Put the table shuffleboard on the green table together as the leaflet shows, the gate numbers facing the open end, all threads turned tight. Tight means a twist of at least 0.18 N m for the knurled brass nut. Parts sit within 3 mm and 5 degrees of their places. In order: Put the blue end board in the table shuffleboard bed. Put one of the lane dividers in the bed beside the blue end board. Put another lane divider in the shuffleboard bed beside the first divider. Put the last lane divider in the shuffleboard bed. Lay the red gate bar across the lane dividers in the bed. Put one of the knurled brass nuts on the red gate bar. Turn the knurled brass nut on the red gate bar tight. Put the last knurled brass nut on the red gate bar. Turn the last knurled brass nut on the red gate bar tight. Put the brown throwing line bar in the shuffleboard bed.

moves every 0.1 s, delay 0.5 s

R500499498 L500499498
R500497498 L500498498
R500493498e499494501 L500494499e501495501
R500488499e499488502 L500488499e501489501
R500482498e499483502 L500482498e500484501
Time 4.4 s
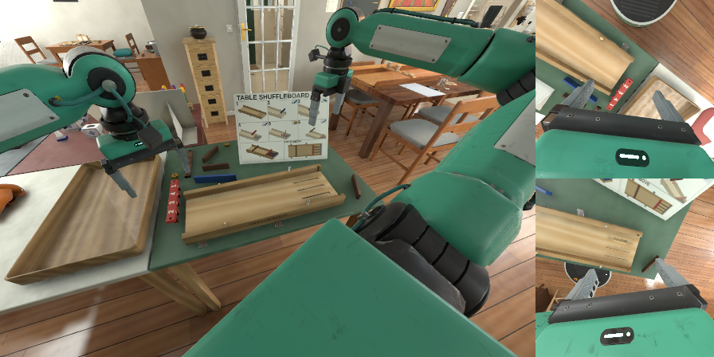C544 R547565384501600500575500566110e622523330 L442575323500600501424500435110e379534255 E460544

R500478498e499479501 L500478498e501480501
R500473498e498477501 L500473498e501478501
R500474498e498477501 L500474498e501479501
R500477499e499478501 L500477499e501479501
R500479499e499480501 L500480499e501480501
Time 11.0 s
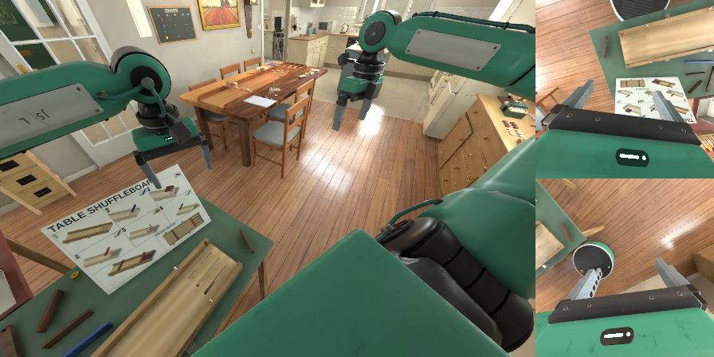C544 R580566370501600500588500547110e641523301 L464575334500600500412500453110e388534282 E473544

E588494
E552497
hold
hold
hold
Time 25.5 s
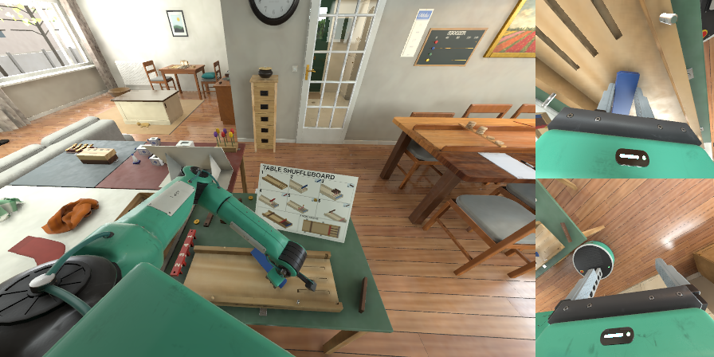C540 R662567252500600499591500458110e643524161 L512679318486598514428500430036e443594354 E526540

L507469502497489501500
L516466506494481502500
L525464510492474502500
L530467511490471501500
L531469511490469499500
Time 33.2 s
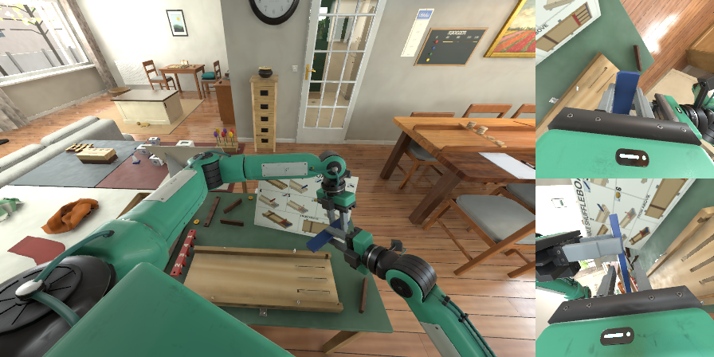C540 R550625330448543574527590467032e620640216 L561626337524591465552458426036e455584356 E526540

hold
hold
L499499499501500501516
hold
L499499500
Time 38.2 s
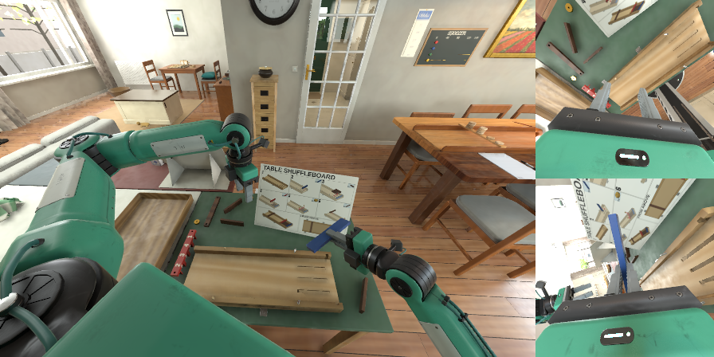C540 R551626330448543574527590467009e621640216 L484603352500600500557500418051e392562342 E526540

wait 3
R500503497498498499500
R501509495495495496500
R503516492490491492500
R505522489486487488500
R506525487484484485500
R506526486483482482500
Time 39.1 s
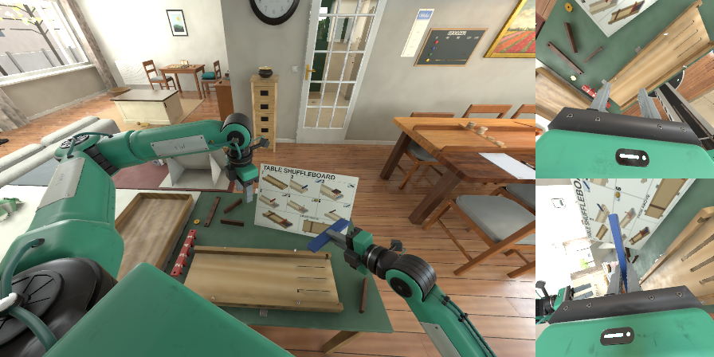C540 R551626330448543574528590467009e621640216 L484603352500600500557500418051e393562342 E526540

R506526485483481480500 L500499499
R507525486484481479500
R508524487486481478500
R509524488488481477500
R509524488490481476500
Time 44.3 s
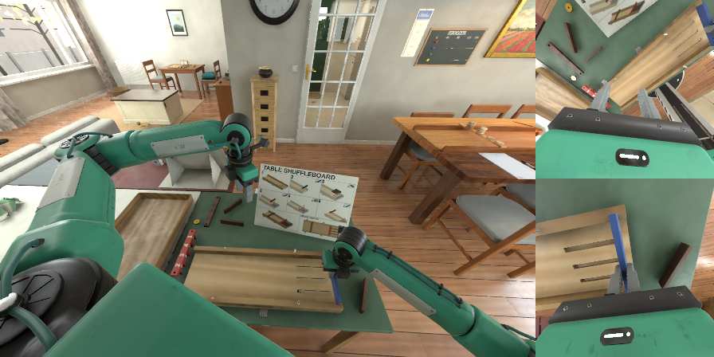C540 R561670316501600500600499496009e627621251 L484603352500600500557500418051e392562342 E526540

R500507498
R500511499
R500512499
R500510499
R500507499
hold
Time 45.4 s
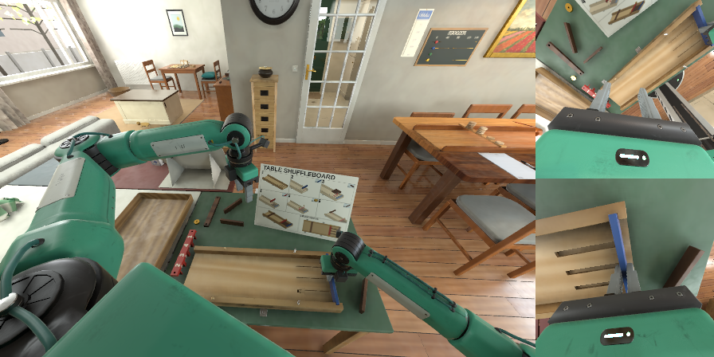C540 R561677316500600500600500497009e626623250 L484603352500600500557500418051e392562342 E526540

hold
hold
hold
R501493499
R501486499
R501478499
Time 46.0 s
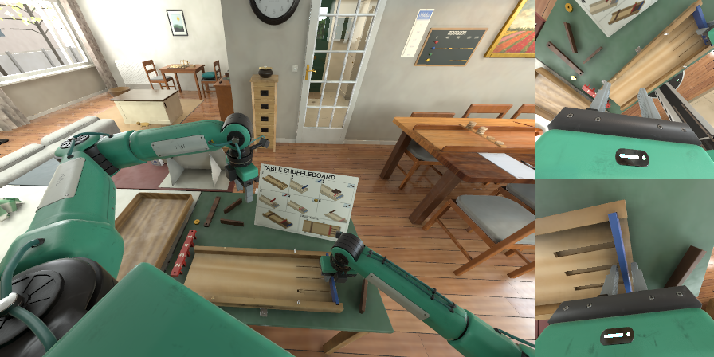C540 R561678316500600500600500497024e626623250 L484603351500600500557500418051e393562342 E526540

R502472497
R507464492e513485502
R513458487
R519458481
R523459477
R526461474e529472481
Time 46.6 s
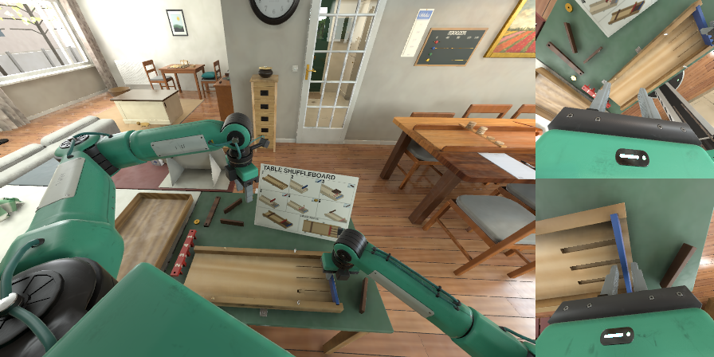C540 R561671316500600500600500497024e627621250 L484603352500600500557500418051e393562342 E526540

R528464473e531466479
R530464472e529468474
R530466471e525474470
R531467471
R531468470
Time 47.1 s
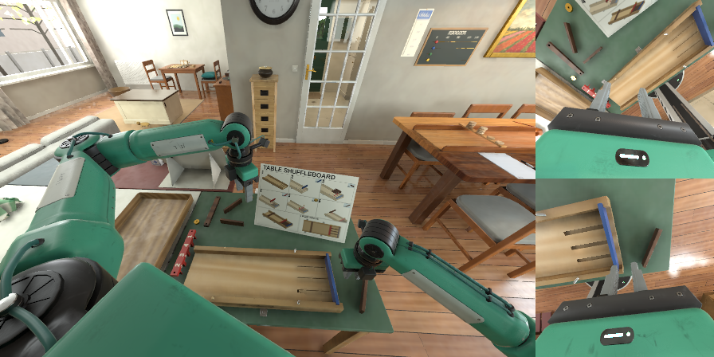C540 R572647306500600501600500497024e639609245 L484603352500600500557500418051e392562342 E526540

R532469470
R532470471
R533470471
R533470470
R533471470500500500500
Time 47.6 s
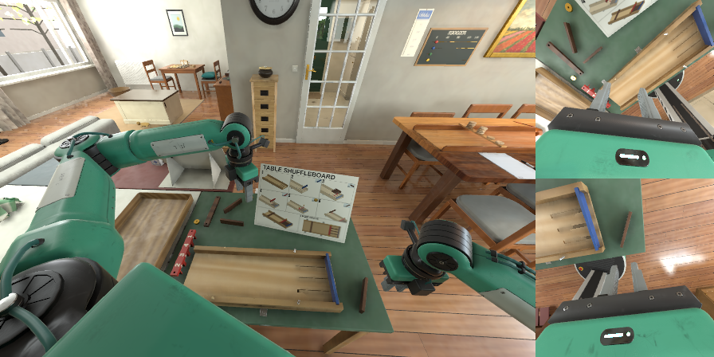C540 R588629291501600500600499497024e653594228 L484603352500600500557500418051e392562342 E526540

R533471471
R530474474
R528477477
R520484483
R511490489
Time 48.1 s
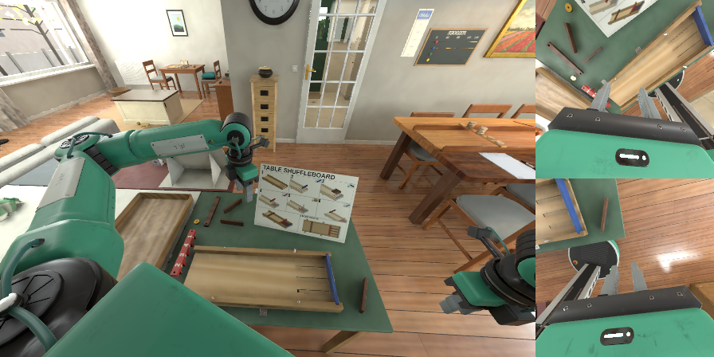C540 R604614277500600500600500497024e659582208 L484603352500600500557500418051e392562342 E526540

R505495495500500500500
hold
hold
hold
hold
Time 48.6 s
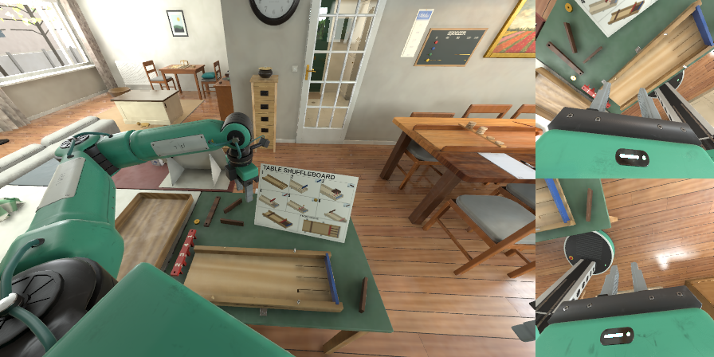C540 R618603266500600500600500497024e659569185 L484603352500600500557500418051e392562343 E526540

hold
hold
R498500499
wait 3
L505502496500500500480
L512506493
R500499500 L523511489
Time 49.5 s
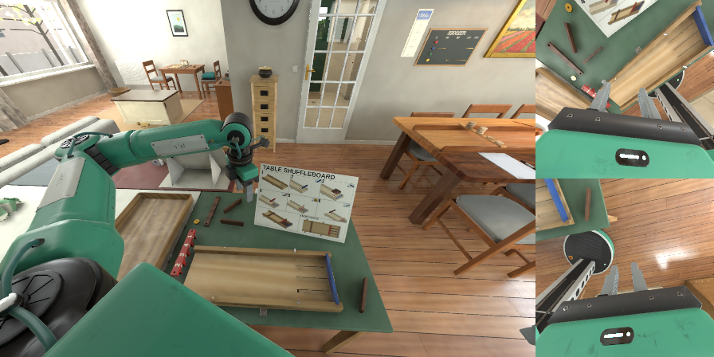C540 R619602265500600500600500497024e658567183 L484603352500600500557500418051e392562343 E526540

L532516485
L540520482500498500500e540508520
L544522479500495500500e546510520
L544522479501494500500e547512518
Re500499501 L544523479501494499500e548512515
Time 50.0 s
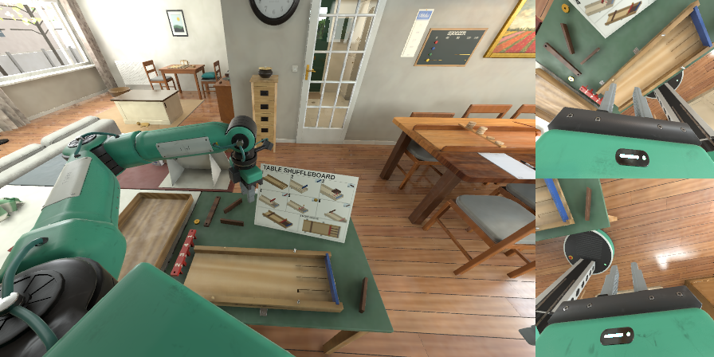C540 R619602265500600500600500497024e659568183 L490606349500600500557500418031e398563346 E526540

L544522479500494499500e550515511
L544522479500493500500e552517508
L544524479500493500500e552518505
L543523479500493499500e549515502
L543522480501493499500e548515499
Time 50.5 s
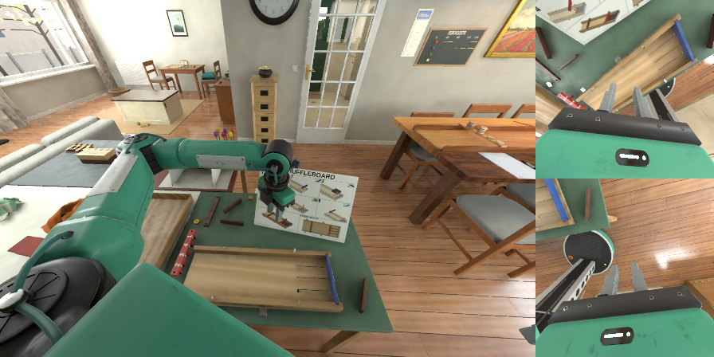C540 R619602265500600500600500497024e658567183 L513618339499600500564501423031e422569356 E526540

L544523479501492499500
L544523479500492499500
L543524479500493500500
L543524480500493500500
L542524480501493499500
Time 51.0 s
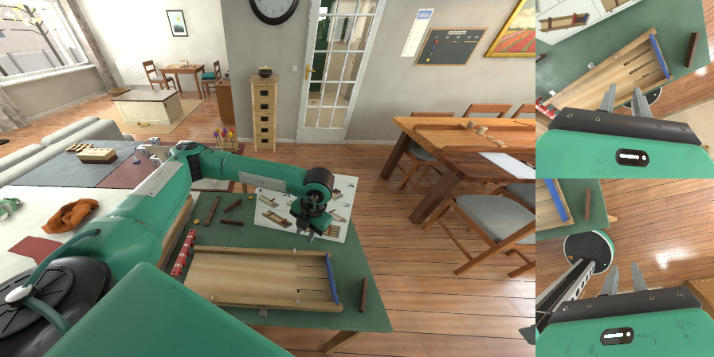C540 R619602265500600500600500497024e658567183 L537631328499600500573501432031e450578358 E526540

L542525480501493499500
L542525480500493499500
L542526481500494499500
L540528481501494499500
L534530484501495499500
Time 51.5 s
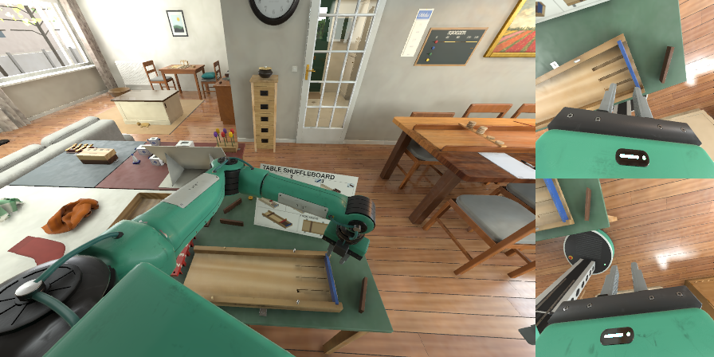C540 R619603265500600500600500497024e658567183 L562644317499600500582501443031e476587352 E526540

L526530488500496499500
L512523494
L502516498500499499500
L498508501
hold
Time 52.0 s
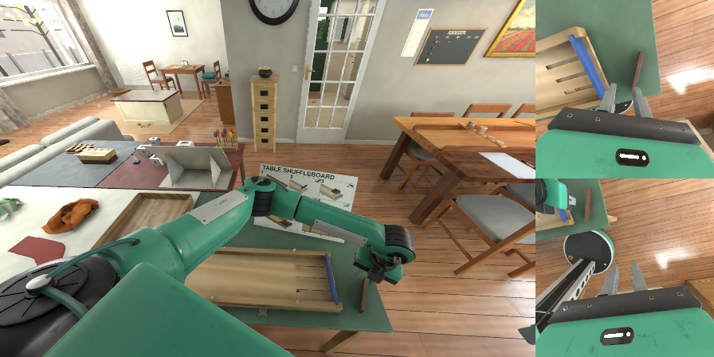C540 R618603265500600500600500497024e658567183 L583658307499600500588501452031e494594342 E526540

L499500500
hold
L499499500
hold
hold
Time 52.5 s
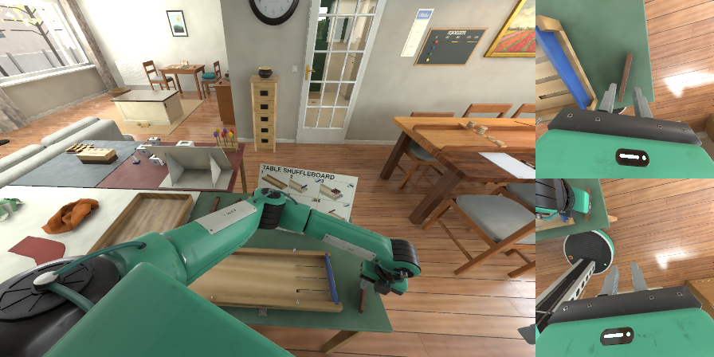C540 R618603265500600500600500497024e658567184 L588668305499600500589500455031e500600335 E526540

hold
hold
L498499500
L497499500
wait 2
L499499500
L499500500
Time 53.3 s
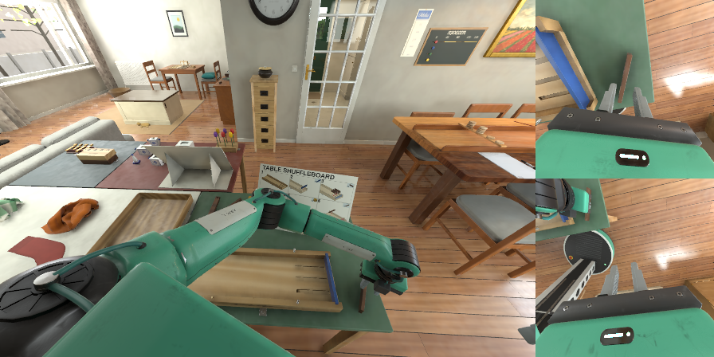C540 R618603265500600500600500497024e658567184 L588668305500600500589500455031e500600335 E526540

L499504499
L498509499500501500500
L498516499
L498521499500501500500
L498522499
L499518499
L499513500
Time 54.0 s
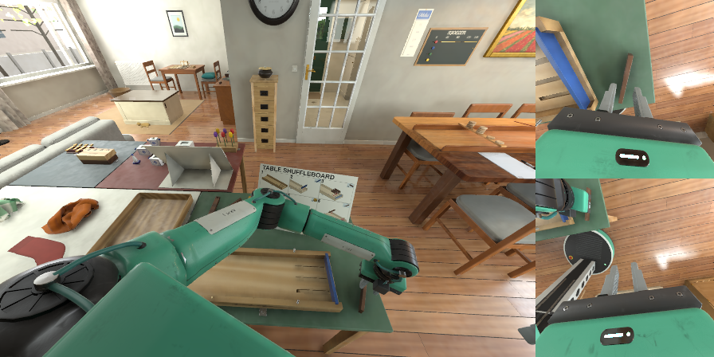C540 R618603265500600500600500497024e658567184 L588669305500600500589500455031e500600335 E526540

L499507499
L499503500
hold
hold
L499498499500500499468
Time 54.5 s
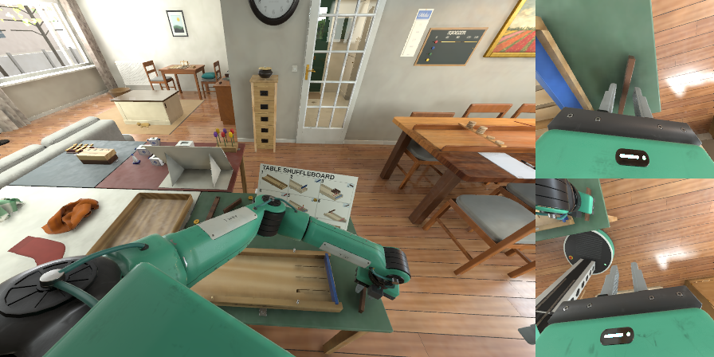C540 R618603265500600500600500497024e658567184 L587680305499600499589500454031e500606332 E526540

hold
hold
hold
hold
hold
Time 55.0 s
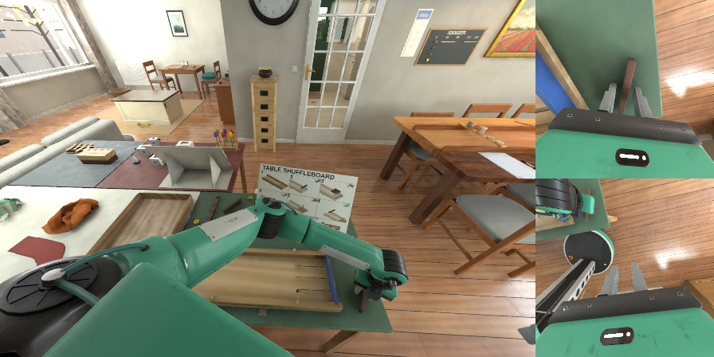C540 R618603265500600500600500497024e658567184 L587682305500600500589500454030e500606331 E526540

L498493500
L498486500501501500500
L497479500500503500500
L493474500500506501500
L480471505500514500500
L466470509500523500500
L457474512499528500500
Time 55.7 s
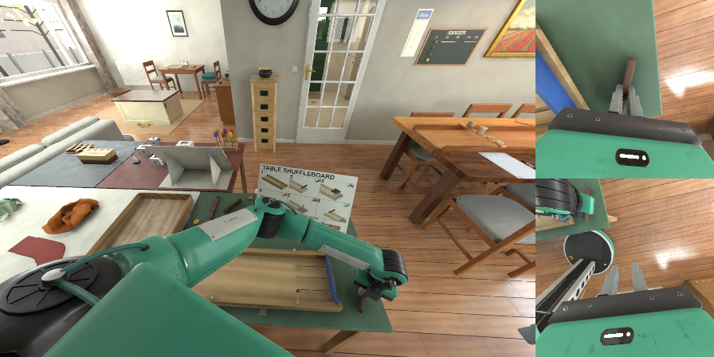C540 R618603265500600500600500497024e658567184 L587681305500600500589500454009e500606332 E526540

L453478513499531501500
L451483514499533501500
L451488514500533501500
L450498514500532500500
L452509513499531500500
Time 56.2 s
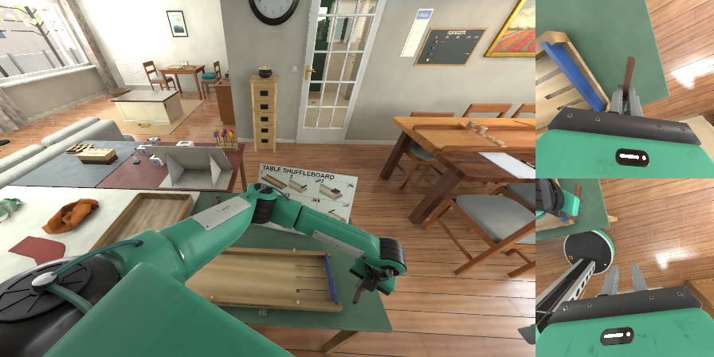C540 R618603265500600500600500497024e658567184 L577666308501600501573500432009e489596344 E526540

L465523510499526501500
L480532506500520501500
L492527502500511500500
L497517500
L499508499
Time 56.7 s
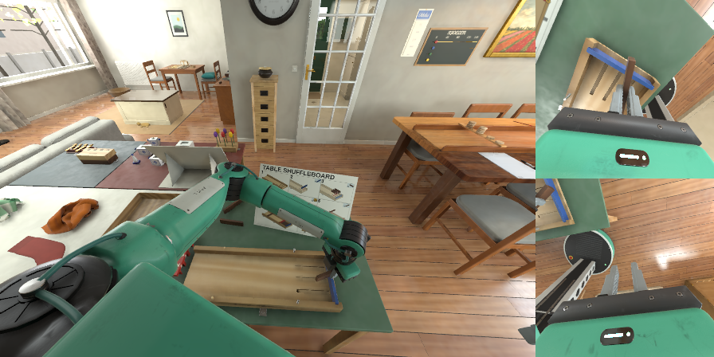C540 R619603265500600500600500497024e658567183 L552661316501600501521500402009e466588354 E526540

hold
hold
hold
hold
L498502500500500501500
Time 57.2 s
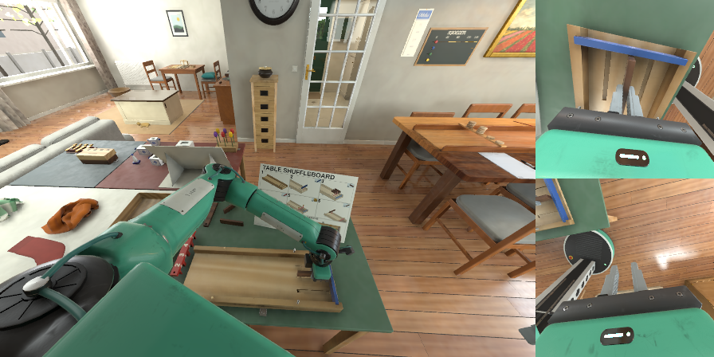C540 R619603265500600500600500497024e658567183 L544673318500600500497500400009e462592353 E526540

L497505499500501503500
L496506499500501503500
L497505499500500502500
L498503499500500502500
L498501499
L498500500
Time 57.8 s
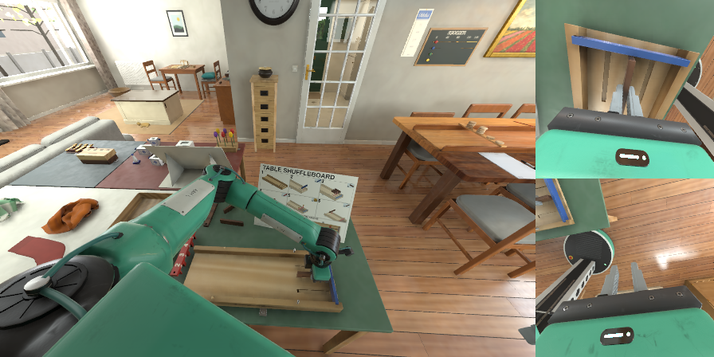C540 R619603265500600500600500497024e658567183 L544674318499600500497500400009e462593353 E526540

hold
hold
hold
L499500500
hold
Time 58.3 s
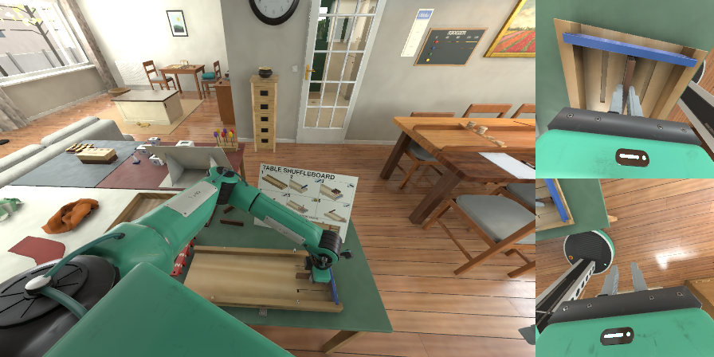C540 R619603265500600500600500497024e658567183 L543676318495600500496500400009e464594352 E526540

L499501500
L499502500
L500503499
L500503499
L502502499
L504501500
L503500500500500498500
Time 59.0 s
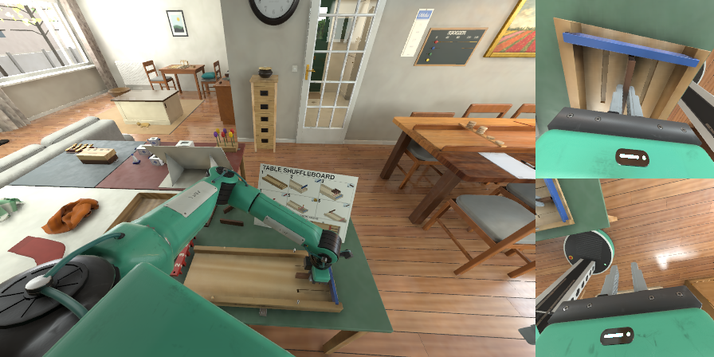C540 R619603265500600500600500497024e658567183 L543677318495600500496500400009e464594352 E526540

L501501500500500496500
L500502500500500496500
L500503500500500496500e496500501
L500503500
L499502500
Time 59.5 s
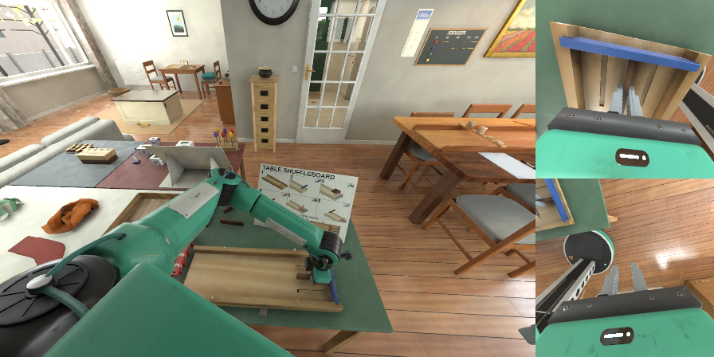C540 R619603265500600500600500497024e658567183 L544679318494600500496499400009e465595352 E526540

hold
hold
hold
L499502500500500500515
hold
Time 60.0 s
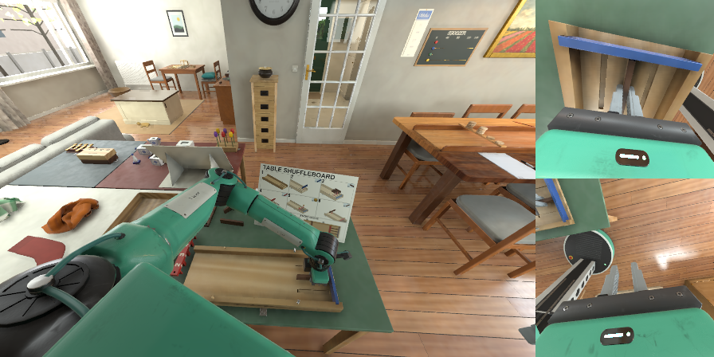C540 R619602265500600500600500497024e658567183 L545680318500600499496499400009e463595352 E526540

hold
hold
hold
hold
hold
L499492500
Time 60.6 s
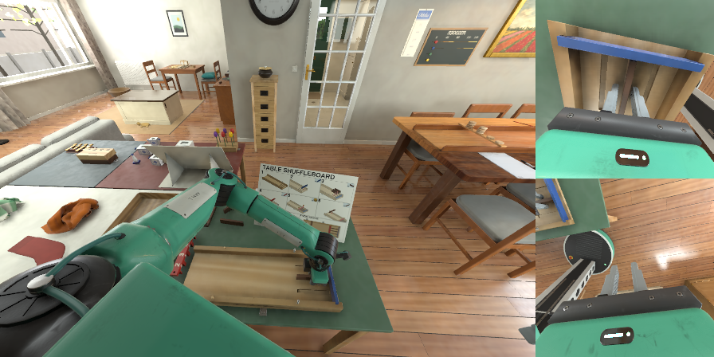C540 R619602265500600500600500497024e658567183 L544680318500600499496499400024e463595352 E526540

L499485500500500499508
L498477500500499499500
L495470500500498500500
L487462504500496501500
L477458509500494500500
L467461513500492500500
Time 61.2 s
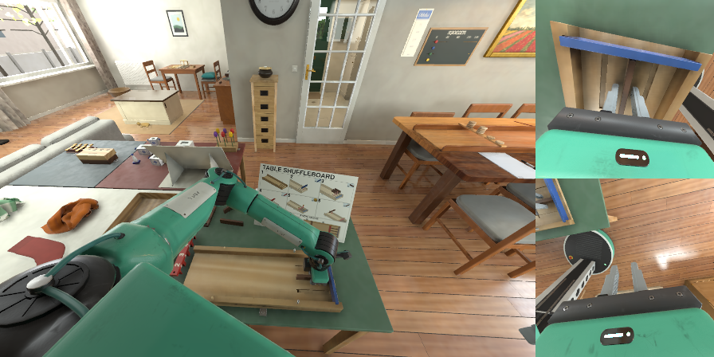C540 R619602265500600500600500497024e658567183 L544677318500600499496499400032e462594353 E526540

L459466516500492500500
L456472519500492500500e452478503
L454477522500491501500
L454481524500491501500
L453482526500491500500
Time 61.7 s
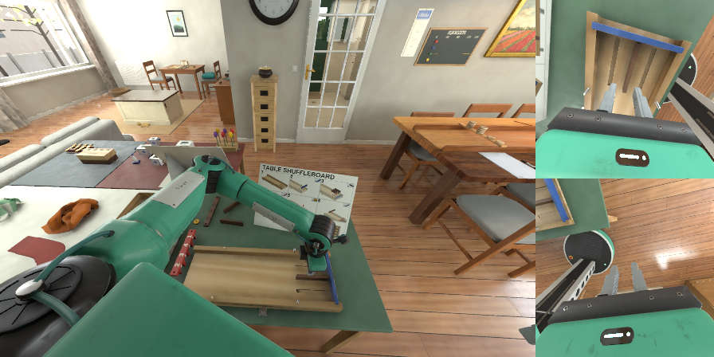C540 R619602265500600500600500497024e658567183 L535658322501600500505500400032e451583357 E526540

L454485527500491500500
L454487529500490501500e449484485
L455489531500490501500
L456491533500490500500
L457493535500490500500
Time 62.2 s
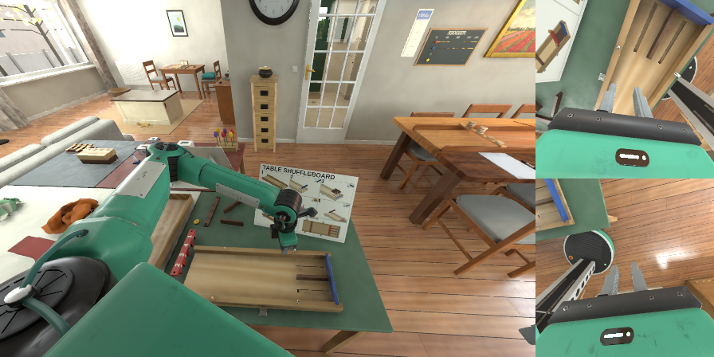C540 R619603265500600500600500497024e658567183 L511645334501600500521500402032e421573355 E526540

L458494536500490501500
L460496538500490501500
L463498540500490500500
L465500542500490500500e483494488
L467502544501490500500
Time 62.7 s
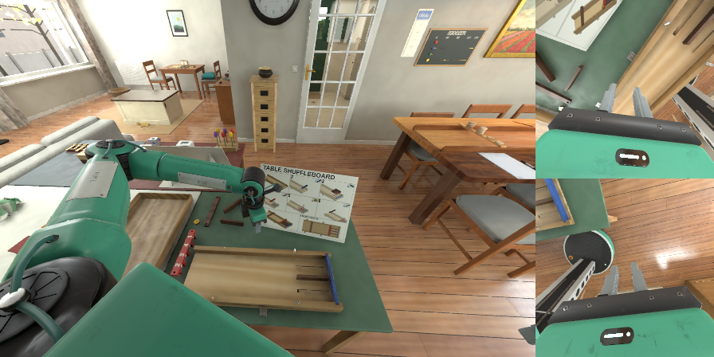C540 R619603265500600500600500497024e658567183 L487640352501600500539500408032e395567344 E526540

L471505546501490500500
L474509547500491501500
L479513547500492501500
L484519547501492500500
L490528544501492500500
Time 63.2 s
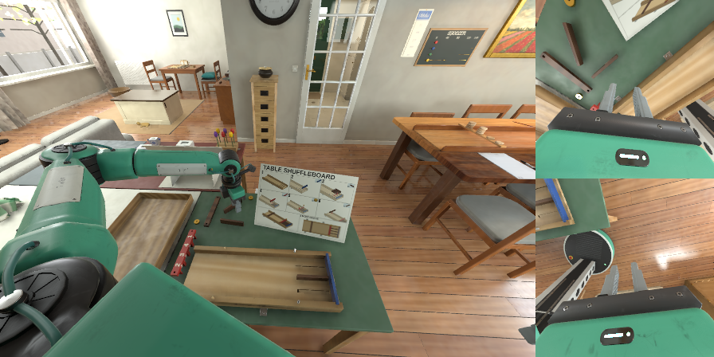C540 R619602265500600500600500497024e659567183 L469639372500600500554499416032e385565337 E526540

L495535539501492500500
L499540527501493500500e525515515
L500540514501495501500
L501531505501497501500
L501518500501499500500
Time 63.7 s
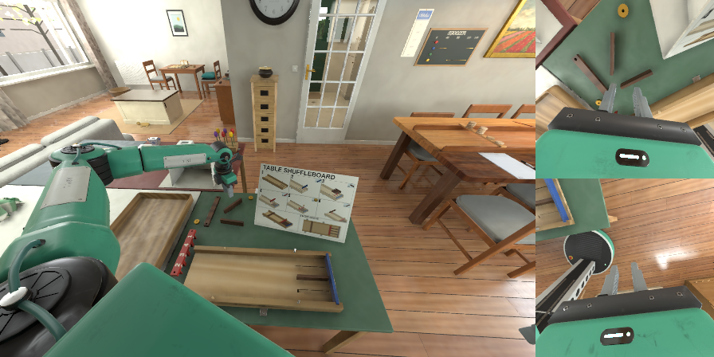C540 R619602265500600500600500497024e659567183 L457649400500600499569499427032e390568340 E526540

L501508499
L501503499
hold
hold
hold
